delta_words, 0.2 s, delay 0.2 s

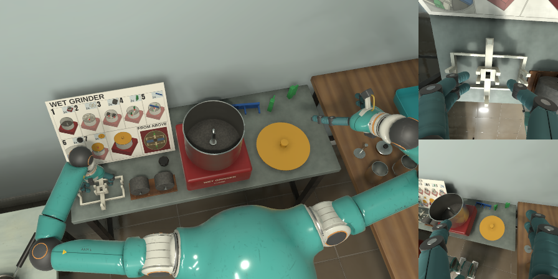R 372 905 570, -35 65 68, 90 2 44, 126, tips 0 -75 146, 12 74 147, -12 74 147. L -392 1340 508, 0 100 -1, 98 0 21, 65, tips 0 42 146, 12 -41 147, -12 -41 147. Base. Camera 1402, 1 89 46, 100 -1 0

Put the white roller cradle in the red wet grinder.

R right 0 L right 1 down 32 away 1 tipaway 0 open 1t500500500i500500500m500500500 B500500500
